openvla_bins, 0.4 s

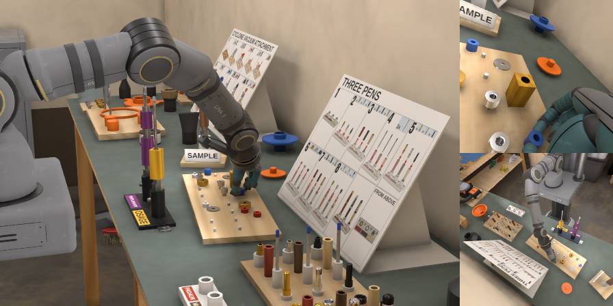R 24 89 1654, -24 87 43, 57 -23 79, 5, tips 15 26 90, 15 49 92, 5 37 58. Base. Camera 1339, -1 -96 -28

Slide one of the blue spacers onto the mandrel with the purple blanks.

120 83 115 128 124 127 6 128 128 128 128 128 128 128 128 128 128 128 128
